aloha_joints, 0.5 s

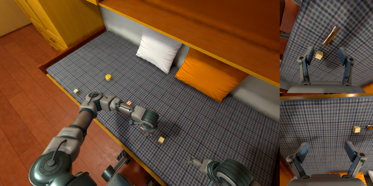R joints 108 54 -78 129 -89 97 -105, 450 -197 400, -1 0 -100, 0 100 0, 96. L joints 84 36 -71 120 68 -102 20, 465 110 292, -1 0 -100, 85 53 0, 68. Torso joints 72. Base. Head 39 60. Camera 309 41 1036, 38 32 -87, 63 -78 0
[1.474, 0.622, -1.241, 2.086, 1.195, -1.778, 0.345, 0.71, 1.885, 0.937, -1.366, 2.246, -1.559, 1.699, -1.839, 1.00, 0.072, 0.000, 0.000, 0.000, 0.680, 1.045]

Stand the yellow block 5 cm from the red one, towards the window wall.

[1.504, 0.344, -1.355, 1.831, 1.116, -1.715, 0.026, 0.71, 1.886, 0.934, -1.367, 2.246, -1.559, 1.701, -1.836, 1.00, 0.072, 0.000, 0.000, 0.000, 0.678, 1.045]
